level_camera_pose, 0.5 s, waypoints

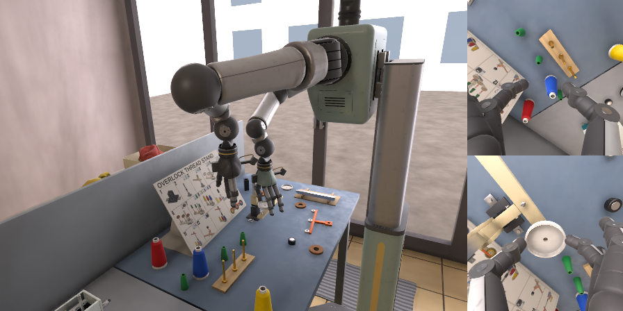R 99 587 1097, 0 100 0, 47 0 -88, 52, tips 0 -35 145, 23 78 144, 0 35 146, -23 79 145. L -31 455 888, 1 100 0, 24 0 -97, 46, tips 0 32 144, 23 -103 129, 0 -31 146, -23 -100 132. Base. Camera 701, -2 33 94, 100 5 0
R525647524500600500547500412052t500500500i500500500m500500500r500500500 L492614472501600500524500403046t500500500i500500500m500500500r500500500 B500500500

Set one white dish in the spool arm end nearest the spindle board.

R521647518501600500547499412038t500514497m500479495 Lr500496496 B499500500
